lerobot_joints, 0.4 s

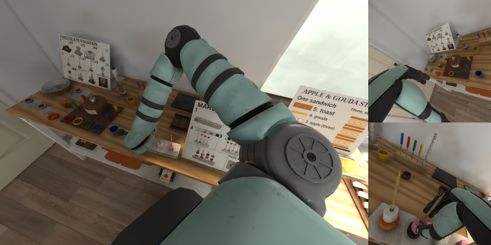R joints 109 32 -126 118 -147 90 -17, 445 -141 97, 29 14 -95, 42 -91 0, 24, tips 13 20 105, 18 57 106, 3 57 105. L joints 136 74 -81 112 135 -107 103, 415 146 519, 0 0 -100, -100 0 0, 81, tips 13 10 103, 18 -89 104, 3 -90 105. Torso joints 264. Base. Head -39 47. Camera 109 -49 606, 46 -43 -78, -62 -78 7
{"right_j1.pos": 109.1, "right_j2.pos": 31.8, "right_j3.pos": -126.0, "right_j4.pos": 117.6, "right_j5.pos": -146.7, "right_j6.pos": 90.1, "right_j7.pos": -17.4, "right_grip.pos": 30, "right_thumb_x.pos": 12.6, "right_thumb_y.pos": 19.8, "right_thumb_z.pos": 104.6, "right_index_x.pos": 18.1, "right_index_y.pos": 56.6, "right_index_z.pos": 106.0, "right_middle_x.pos": 3.2, "right_middle_y.pos": 57.1, "right_middle_z.pos": 104.9, "left_j1.pos": 135.6, "left_j2.pos": 73.7, "left_j3.pos": -81.3, "left_j4.pos": 112.3, "left_j5.pos": 135.4, "left_j6.pos": -107.3, "left_j7.pos": 102.8, "left_grip.pos": 100, "left_thumb_x.pos": 12.7, "left_thumb_y.pos": 10.3, "left_thumb_z.pos": 103.3, "left_index_x.pos": 17.8, "left_index_y.pos": -89.1, "left_index_z.pos": 104.3, "left_middle_x.pos": 3.5, "left_middle_y.pos": -89.5, "left_middle_z.pos": 105.2, "t1.pos": 264.3, "forward.pos": 0.0, "left.pos": 0.0, "turn_left.pos": 0.0, "pan.pos": -38.7, "tilt.pos": 46.5}

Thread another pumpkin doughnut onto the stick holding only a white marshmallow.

{"right_j1.pos": 121.2, "right_j2.pos": 41.0, "right_j3.pos": -122.6, "right_j4.pos": 124.5, "right_j5.pos": -136.3, "right_j6.pos": 92.0, "right_j7.pos": -25.2, "right_grip.pos": 65, "right_thumb_x.pos": 12.6, "right_thumb_y.pos": 6.5, "right_thumb_z.pos": 104.6, "right_index_x.pos": 18.1, "right_index_y.pos": 71.6, "right_index_z.pos": 105.1, "right_middle_x.pos": 3.2, "right_middle_y.pos": 71.7, "right_middle_z.pos": 105.0, "left_j1.pos": 135.6, "left_j2.pos": 73.6, "left_j3.pos": -81.3, "left_j4.pos": 112.3, "left_j5.pos": 135.4, "left_j6.pos": -107.3, "left_j7.pos": 102.8, "left_grip.pos": 100, "left_thumb_x.pos": 12.7, "left_thumb_y.pos": 10.3, "left_thumb_z.pos": 103.3, "left_index_x.pos": 17.8, "left_index_y.pos": -89.1, "left_index_z.pos": 104.3, "left_middle_x.pos": 3.5, "left_middle_y.pos": -89.5, "left_middle_z.pos": 105.2, "t1.pos": 264.4, "forward.pos": -0.1, "left.pos": -0.2, "turn_left.pos": 0.0, "pan.pos": -38.8, "tilt.pos": 46.5}
